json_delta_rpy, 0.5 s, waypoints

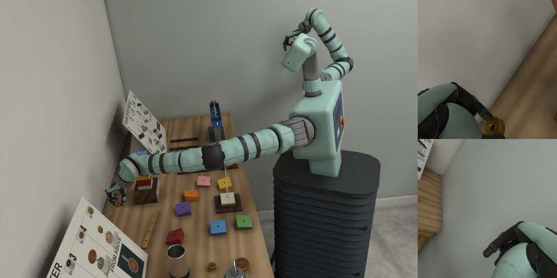R 259 -483 1252, 12 6 -99, 97 -24 10, 23, tips 12 15 104, 13 64 105, 5 36 62. L 649 555 936, 1 0 -100, -96 -28 -1, 10, tips 13 -24 104, 13 -56 105, 5 -37 54. Base. Camera -175 1335 1748, 41 -78 -47, -90 -42 -9

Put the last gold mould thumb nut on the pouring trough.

{"right": {"position": {"x": -0.3, "y": -0.3, "z": -0.1}, "thumb": {"thumb_x": 0.1, "thumb_y": -0.2, "thumb_z": 0.0}, "index": {"index_x": 0.0, "index_y": 0.1, "index_z": 0.0}, "middle": {"middle_x": 0.0, "middle_y": 0.1, "middle_z": -0.5}}, "left": {"position": {"x": -0.4, "y": -0.3, "z": 106.0}, "rotation": {"roll": 0.0, "pitch": 0.1, "yaw": 0.0}, "grip": 0.00, "thumb": {"thumb_x": 0.9, "thumb_y": -13.1, "thumb_z": -3.7}, "index": {"index_x": 1.9, "index_y": 12.3, "index_z": -3.2}, "middle": {"middle_x": 0.0, "middle_y": -1.0, "middle_z": -1.7}}}
